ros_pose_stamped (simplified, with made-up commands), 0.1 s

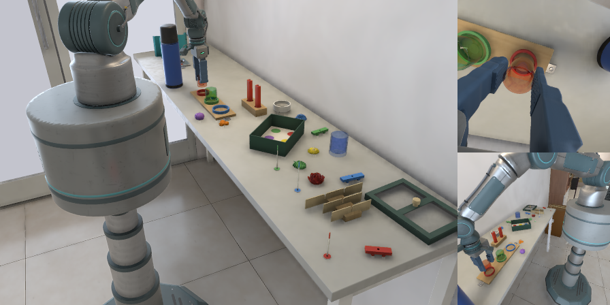R 424 596 78, 0 0 -100, -10 100 0, 40. Base. Camera 35 -1042 685, 25 82 -51, 95 -32 -4
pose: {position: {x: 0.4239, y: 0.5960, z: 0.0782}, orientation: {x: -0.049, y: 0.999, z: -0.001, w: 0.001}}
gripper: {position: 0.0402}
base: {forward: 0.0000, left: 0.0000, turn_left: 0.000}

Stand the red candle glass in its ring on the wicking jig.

pose: {position: {x: 0.4242, y: 0.5952, z: 0.0618}, orientation: {x: -0.049, y: 0.999, z: -0.001, w: 0.001}}
gripper: {position: 0.0349}
base: {forward: 0.0000, left: -0.0001, turn_left: 0.000}
